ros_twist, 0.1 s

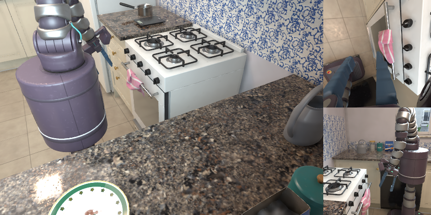R 299 378 872, 41 8 -91, 91 -3 41, 81. Camera -20 -917 1542, 36 70 -61, 88 -47 -1

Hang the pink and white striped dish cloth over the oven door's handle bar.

finished: true
